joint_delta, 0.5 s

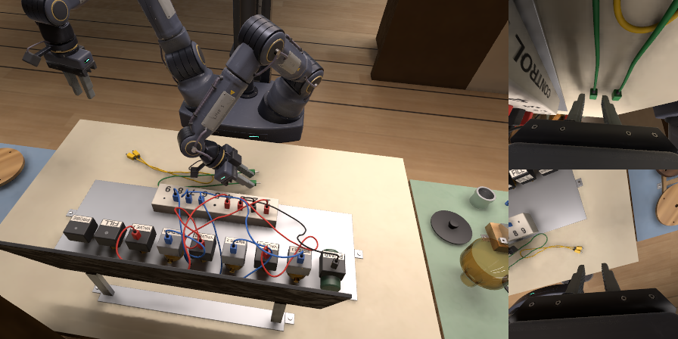R joints -15 2 -29 89 -19 86 -1, 372 -387 254, -1 0 -100, -21 -98 0, 31. L joints -39 61 -7 87 -38 85 -24, 416 78 26, -12 70 -71, -99 -16 0, 31. Torso joints 476. Base. Camera 1043 158 797, -65 -7 -75, -14 99 3

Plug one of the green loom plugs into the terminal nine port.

L503503501503500487504469 B500500500
